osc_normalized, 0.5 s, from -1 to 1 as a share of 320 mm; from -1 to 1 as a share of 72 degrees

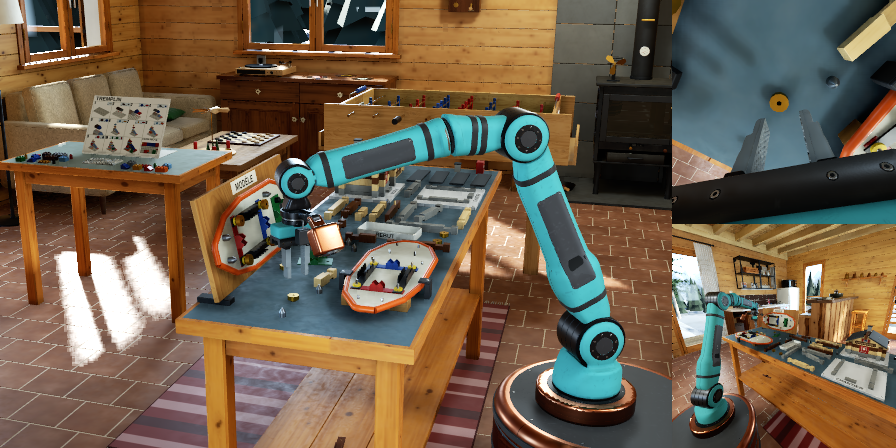R 844 75 76, 0 0 -100, -90 -44 0, 36. Base. Camera 965 1904 735, -11 -95 -28, -99 12 0

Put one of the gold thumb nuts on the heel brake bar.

[0.005, -0.001, -0.027, -0.001, -0.002, 0.034, 0.35, 0.000, 0.000, 0.000]
